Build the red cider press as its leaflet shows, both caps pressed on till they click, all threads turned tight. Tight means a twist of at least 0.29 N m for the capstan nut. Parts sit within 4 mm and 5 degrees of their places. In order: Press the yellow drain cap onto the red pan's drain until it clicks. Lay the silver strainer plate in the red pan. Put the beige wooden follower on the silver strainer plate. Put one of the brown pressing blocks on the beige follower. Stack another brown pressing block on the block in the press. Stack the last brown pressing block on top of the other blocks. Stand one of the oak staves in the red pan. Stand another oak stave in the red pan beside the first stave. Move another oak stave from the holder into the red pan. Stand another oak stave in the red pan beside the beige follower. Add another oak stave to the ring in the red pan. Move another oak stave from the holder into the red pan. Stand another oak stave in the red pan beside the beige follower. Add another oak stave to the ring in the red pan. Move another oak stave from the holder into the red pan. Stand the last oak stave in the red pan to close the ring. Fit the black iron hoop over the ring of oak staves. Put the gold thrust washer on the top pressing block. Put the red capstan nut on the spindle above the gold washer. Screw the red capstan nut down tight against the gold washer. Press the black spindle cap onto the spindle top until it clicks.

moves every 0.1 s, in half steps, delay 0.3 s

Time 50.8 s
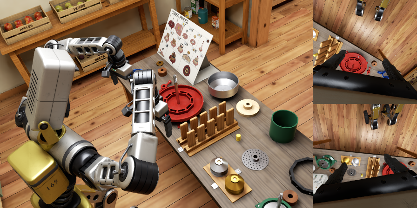C544 R460694418500600500425500566110e454656349 L425704489500600500425500566110e358662512

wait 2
R501500497500502500500
R506500493503506501500
R510500489503510501500
R513500485505514502500e494510483
R514500483505518502500e491512476
R516502477506522504500e493518475
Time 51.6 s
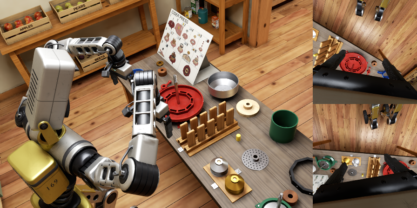C544 R460694417500600501427499568110e454657348 L425704489500600500425500566110e358662512

R519504474506526504500e496524471
R521504473509528505500e497528469
R520508471510528507500e496532467
R520512471509530509500e497538469
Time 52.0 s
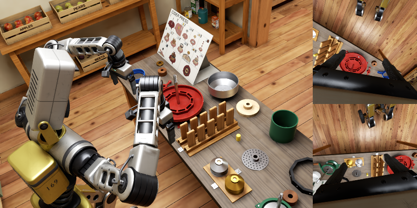C544 R464694413498600506438494578110e453661343 L425704489500600500425500566110e358662512

R521516473509530511500e500542471
R520518476510530513500e503546472
R517522479508530514500e504548476
R514526483509528516500
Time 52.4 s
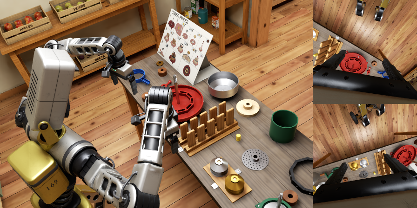C544 R468696407494599514458485590110e453668336 L425705489500600500425500566110e358662512

R513528490508528518500
R512530497506526519500e515550493
R508530503504522518500e522554501
R505530511501520517500e525552506
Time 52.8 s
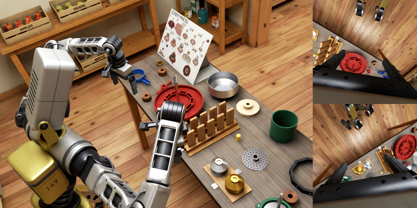C544 R472701403487596524481474595110e454680330 L425704489500600500425500566110e358662512

R501530517501518517500e526548513
R500528524499514516500e528542518
R500524529496512515500e533536524
R497522532495512513500e533528529
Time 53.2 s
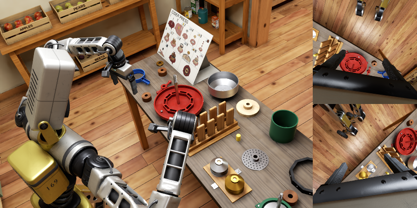C544 R474708404478593530502470595110e458691330 L425704489500600500425500566110e358662512

R493518534493510510500
R492514535490508507500
R493512534489508505500e528508538 Le498500501
R493508534488508503500e522496534
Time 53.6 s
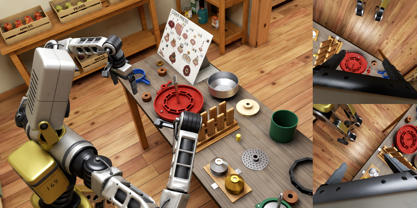C544 R473713411471591530515473595110e464699336 L425704489500600500425500566110e358662512

R493504532487508500500e524488538 Le500498500
R492504530486508498500e519486537
R494500525487508495500e518486536
R497498521487508495500e514480531
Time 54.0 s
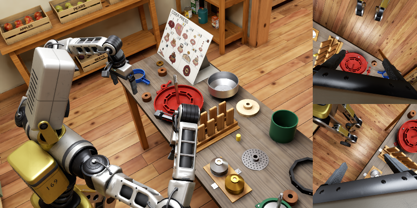C544 R471715418469592523521483596110e471701344 L425704489500600500425500566110e358662512

R498498519487508495500e511478524
R499498516488506492500e509476524
R499498512490506492500e506480519
R500496509492508493500e504484514
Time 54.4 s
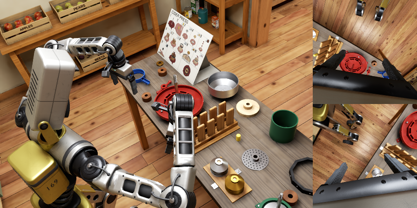C544 R470715423474595515527492596110e475697351 L425704489500600500425500566110e358662512

R499496507492506493500e503484512
R501496506493504494500
R500498504496504495500
R501498502497504497500
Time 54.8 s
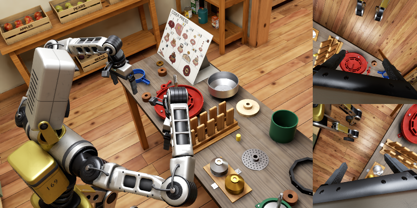C544 R470715426480598509532498595110e477693356 L425704489500600500425500566110e358662512

hold
hold
hold
B502500495
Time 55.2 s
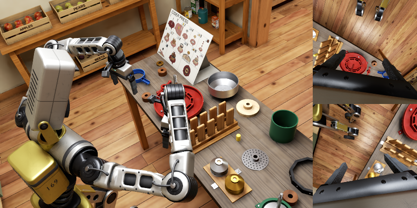C544 R470714427483598506534500594110e477691358 L425704489500600500425500566110e358662512

B506500482
B511500467
R502502499 B516499453
L502500499 B521499442
L504500498 B523499435
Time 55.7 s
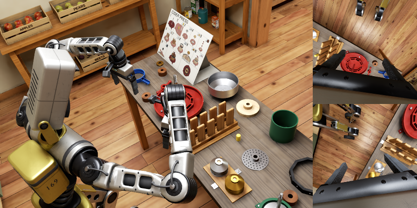C544 R471714425484598506536500593110e477691356 L427704488500600500427500568110e361662513

R502500499 B524499431
R499500498 L499500498 B524498431
B522498436
R500500500 B519499444
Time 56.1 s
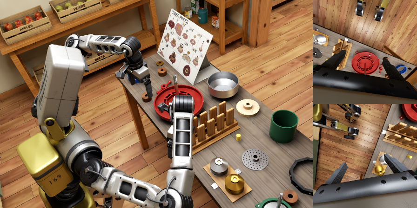C544 R478714412485598509552500586110e471691343 L446704481500600500439500579110e384662517

B515499455
B511500469
B505500485
R500500504 L497500503 B505500500
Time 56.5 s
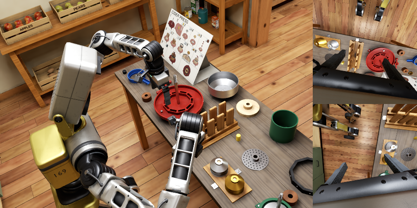C544 R483714394487598512567500574110e463691329 L465704469500600500456500590110e412662517

B515500515
B531501529
R506502504 L507504506 B544502540
B553502547
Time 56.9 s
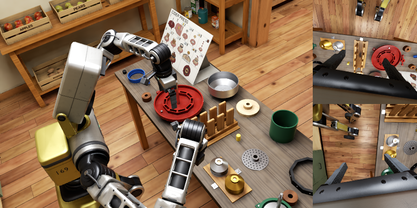C544 R484714390488598513572500570110e461691325 L470704465500600500461500592110e420662516

B556502550
B555502549
B549502544
B539502535
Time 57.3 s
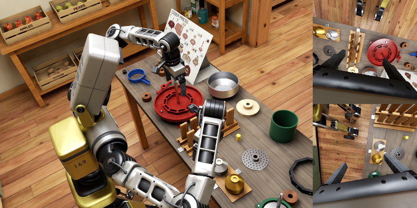C544 R503714410486598511563500578110e487691343 L481704484500600500451500587110e425662528

B525501524
B511500510
R498498495 L498498495
hold
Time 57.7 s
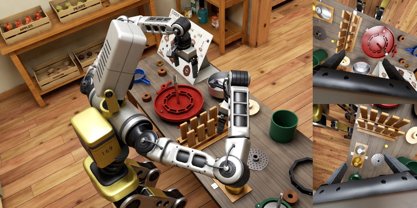C544 R524714438485598509552501585110e517691369 L492705508500600500440500580110e430662543

hold
L501500502
hold
hold
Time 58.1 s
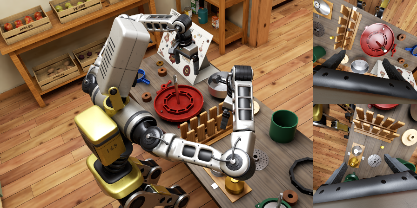C544 R526714440485598509551500586110e521691372 L493704510500600500438500579110e431662545

R508526512499496498460 L480502518499494503466
R516554526498490496460 L459504541495488504500
R521574537497486493460 L441504560494482505500
R525588541496486491474 L430504567493480508500
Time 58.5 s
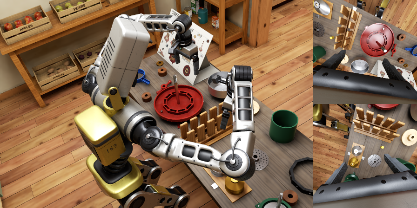C544 R526715441485598509550500586110e520691372 L492704510500600500438500579109e431662545

R529594544496484491500 L425504572493478510500e423514548
R529594544497484493500 L425506572491478509500e421516543
R529594544498484492500 L425504572491478509500e421520538
R529594544498484490500 L425504572493478508500e423526533
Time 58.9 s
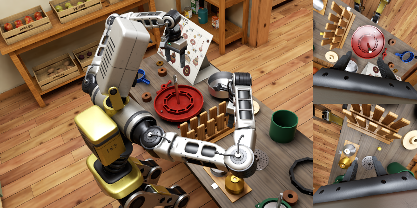C544 R531732449489599504541501591044e524694377 L478705524496600495428501569076e419665555

R530594546498484490500 L427504571493478508500e422528527
R529590544500484491500 L428504573490478507500e424530521
R523574536500486491500 L427504571490478507500e426530516
R516554526499490494500 L427504571492478506500e430530510
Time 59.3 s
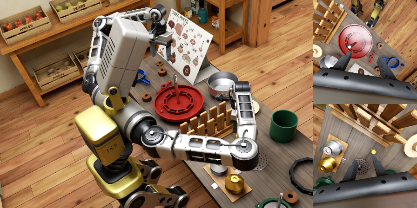C544 R538753459495600501529501596044e528698386 L462706540492599487417500556076e401669564

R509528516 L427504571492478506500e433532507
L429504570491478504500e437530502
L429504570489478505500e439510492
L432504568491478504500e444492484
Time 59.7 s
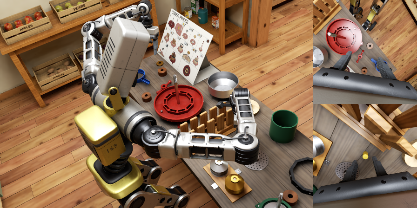C544 R542768466499600500520500598044e531703395 L445707556490597478408500540076e384676568

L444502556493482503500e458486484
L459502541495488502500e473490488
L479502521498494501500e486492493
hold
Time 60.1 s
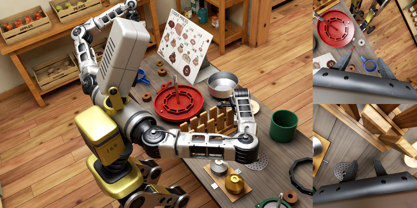C544 R542768467500600500520500598044e531704396 L430708571493595469403500524076e371679566

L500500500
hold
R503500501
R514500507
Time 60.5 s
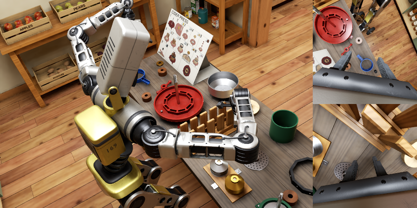C544 R542768466500600500520500598044e531704396 L426709575493594466402500520076e367678565

R529500515
R541498523
R549498526
R544500524
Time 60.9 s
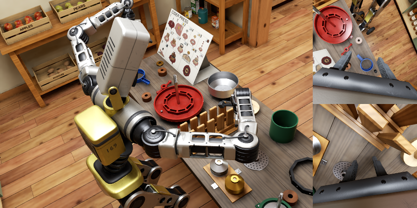C544 R545768468500600500520500598044e531704397 L426709575493594467402500520076e367678565

R530500517
R515498509
hold
hold
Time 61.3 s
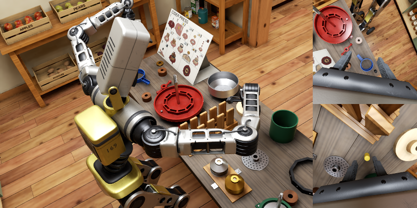C544 R554768473499600500520500598044e532704404 L426709575493594467402500520076e367678565

hold
R502500499499500498500
hold
hold
R501524502
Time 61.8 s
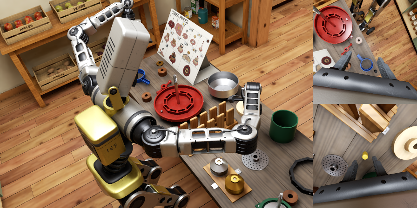C544 R555768473500600500520500598044e532704405 L426709575493594467402500520076e367678565

R503546501503498501500
R502554499e501516506
R502546499500500500500
R498526501
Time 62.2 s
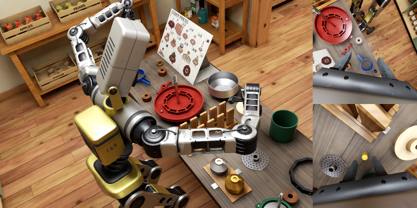C544 R556772473500600500520500598044e532705406 L426709575493594467402500520076e367678565

R498510501
hold
R500500500500500500460
R500498500500500500460
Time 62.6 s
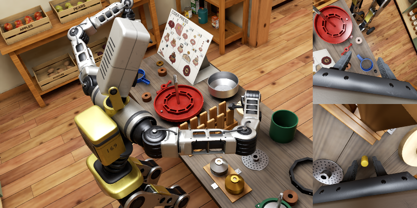C544 R556779473500600500520500598044e532708407 L426709575493594467402500520076e367678565

R500498500500500500473
hold
hold
hold
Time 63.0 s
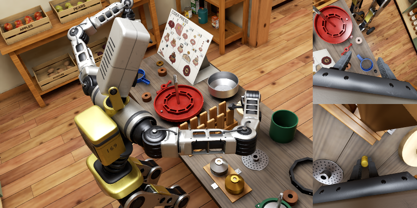C544 R556779473500600500520500598018e532708407 L426709575493594467402500520076e367678565

R502472499 L507512506498492501500
R500442500 L515528513496482502500
R496416502 L520542520494474501500
R494400501 L525548521494470501500
R485396505500496500500 L527552525493466499500
R470402511500492500500 L527552525495466498500
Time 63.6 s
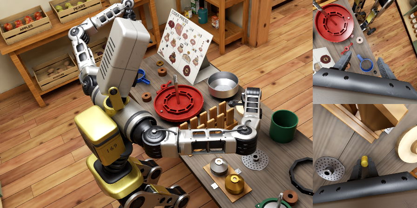C544 R556773473500600501520499598018e532706406 L428712576495594465401500514076e368679565

R446420522498488501500 L527554525495466498500
R426438531498484501500 L529552524493466499500
R414456537500482500500e497470523 L527552525493466499500
R406466539501480502500 L528552527495466498500e506528508
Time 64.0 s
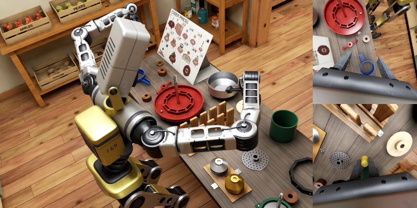C544 R552751475500600501517499599018e532697405 L433723581504592460401500489076e369682567

R404476540501478502500 L528552527497466497500e507534510
R402484540500478500500 L528554527496466495500e505522506
R402492540500478500500 L529552526496468495500
R402500540501478502500 L529552524494468496500
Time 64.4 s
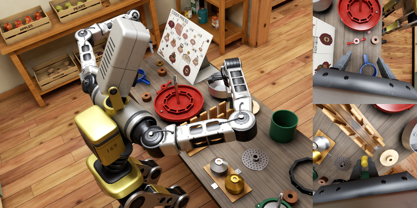C544 R534740482500600500503500600018e532691410 L440734587516589458407499464076e372687569

R403508542501478502500 L528552527494466496500
R402514540498478501500 L529552529496466495500
R404522540500478500500 L529552529498466495500
R406528539501478502500 L527552530498466495500
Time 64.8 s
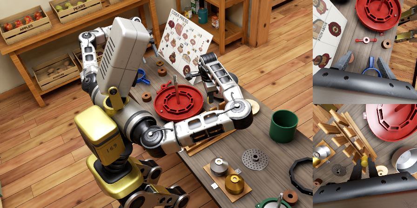C544 R512738491500600501486499599018e530688421 L446746593529587460419499441076e374691570

R407532538501480502500 L528550527497466493500
R408538540500480500500 L526548528497468493500
R410544539500480500500 L522540523498474496500
R414548537500480500500e456518573 L515528518499482498500
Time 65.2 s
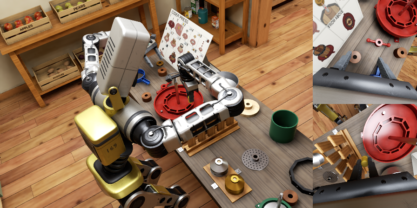C544 R490742500500600500469500595018e526689438 L452758599541584466437500422076e376695571

R415552535502482499500e452518568 L508514507499490498500
R418552533503482501500
R434544528501486502500 L500500500
R454532519500490500500
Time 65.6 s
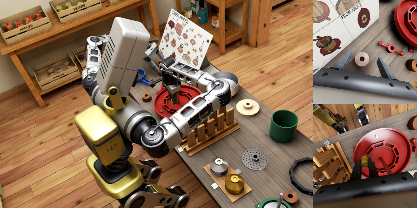C544 R470752509500600500455501589018e518693455 L457767604550582474454500411076e379699572

R476518509500494500500
hold
hold
hold
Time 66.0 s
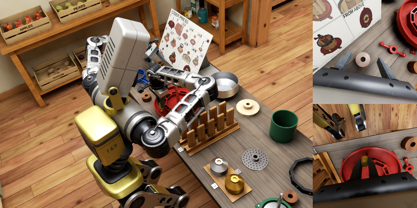C544 R455762515500600500446500584018e508698466 L457768604551582474455500410076e379700572

R500500500
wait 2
R502512504
R502526505
R502528504
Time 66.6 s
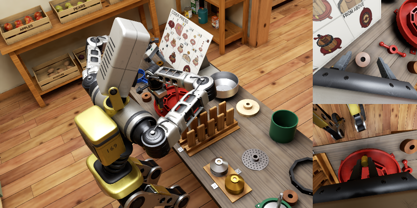C544 R454762515500600500445500583018e507698467 L457768604551582474455500411076e379700572

R501522502
R501518502
R500518500
R500512500
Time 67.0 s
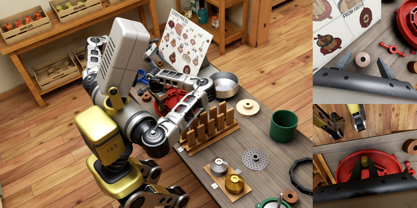C544 R455767516500600500445500583018e507701467 L457768604551582474455500411076e379700572

hold
hold
hold
hold
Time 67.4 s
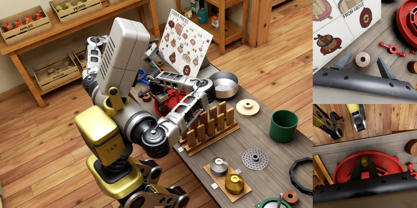C544 R455770516500600500445500583018e507703467 L457768604551582474455500411076e379700572

R500506500
R500510500
R500516500
R500520500
R500522500
R500522500500500500500
hold
R500520500
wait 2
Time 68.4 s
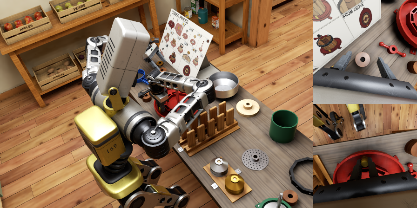C544 R455770516500600500445500583018e507703467 L457767604551582474455500411076e379700572

R500510500
R500502500500500500516
R500500500
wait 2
R500496500
R500474500
